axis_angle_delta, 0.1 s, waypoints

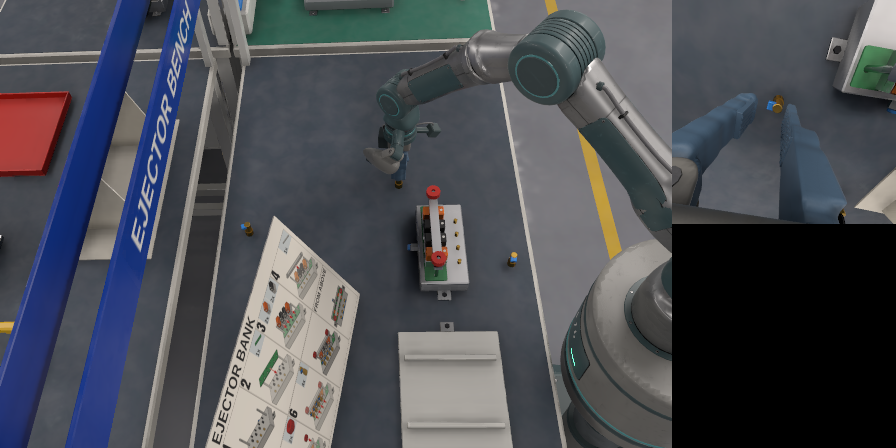R 559 -333 61, 0 0 -100, -2 100 0, 34. Base. Camera 469 581 1227, 15 -54 -83, -98 -18 -6

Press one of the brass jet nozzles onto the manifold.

position: 0.1 -0.2 -3.0; rotation: 0.14 0.16 0.98 0.5
base: 0.0 0.1 0.0
